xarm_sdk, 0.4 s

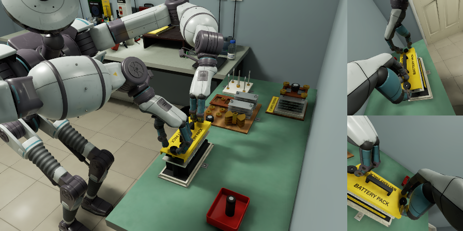R 722 -111 145, 0 -2 -100, 100 -1 0, 31, tips 21 33 153, 34 84 154, 9 85 154. L 729 82 145, 0 1 -100, -27 96 1, 31, tips 21 -32 153, 34 -84 155, 9 -84 154. Base. Camera 1040 -680 674, -40 74 -54, 89 45 -5
right.set_servo_cartesian([722.0, -111.0, 145.4, 179.7, 1.0, 89.4])
right.set_gripper_position(224)
right.move_thumb(20.6, 32.6, 152.7)
right.move_index(33.9, 84.0, 154.4)
right.move_middle(9.0, 84.6, 154.3)
left.set_servo_cartesian([729.1, 82.2, 144.5, 179.5, 0.0, -164.4])
left.set_gripper_position(224)
left.move_thumb(21.5, -32.0, 153.3)
left.move_index(34.0, -83.6, 155.0)
left.move_middle(8.7, -83.7, 154.1)
base.move(0.0, 0.0, 0.0)

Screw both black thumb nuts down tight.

right.set_servo_cartesian([723.3, -112.6, 145.1, 179.8, 0.3, 120.4])
right.move_thumb(20.8, 32.8, 152.7)
right.move_index(33.9, 83.9, 154.3)
right.move_middle(9.0, 85.0, 154.3)
left.set_servo_cartesian([728.2, 81.4, 145.0, 180.0, 0.5, -133.7])
left.move_thumb(21.5, -31.4, 153.3)
left.move_index(34.0, -84.4, 155.1)
left.move_middle(8.7, -83.9, 154.2)
base.move(0.1, 0.2, 0.0)
